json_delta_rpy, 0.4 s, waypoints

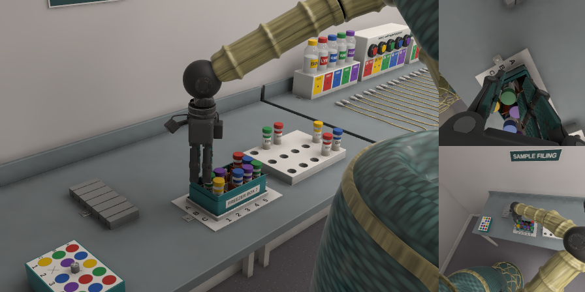R 668 19 107, 0 1 -100, 85 -53 -1, 34. Base. Camera -213 491 669, 77 -46 -44, -50 -87 3

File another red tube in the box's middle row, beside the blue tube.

{"arm": {"position": {"x": 5.6, "y": -47.9, "z": 33.6}, "rotation": {"roll": -0.4, "pitch": -0.1, "yaw": -0.2}, "grip": 0.34}}
